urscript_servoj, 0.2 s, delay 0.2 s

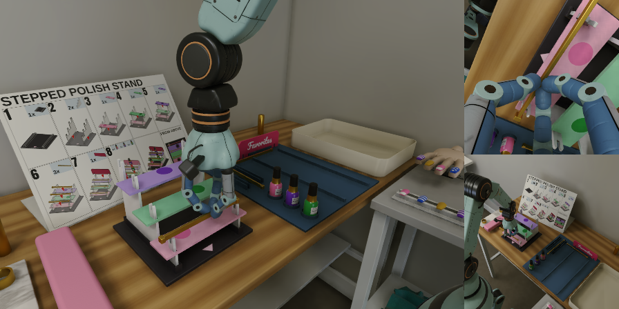R joints -26 17 122 -5 32 19, 333 178 101, -2 2 -100, 98 19 -1, 1, tips 0 -9 146, 6 5 144, -6 6 144. Torso joints 222. Base. Camera -47 385 393, 77 -50 -40, -54 -84 1
servoj([-0.4477, 0.2932, 2.1372, -0.0892, 0.5617, 0.3237])
rq_move(254)
set_thumb([0.000, -0.009, 0.146])
set_index([0.006, 0.005, 0.144])
set_middle([-0.006, 0.006, 0.144])
set_torso([0.222])
set_base([0.000, 0.000, 0.0000])

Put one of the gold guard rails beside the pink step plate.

servoj([-0.4037, 0.3428, 2.0539, -0.0699, 0.6581, 0.2808])
rq_move(255)
set_thumb([0.000, 0.003, 0.139])
set_index([-0.007, -0.004, 0.135])
set_middle([0.006, -0.003, 0.136])
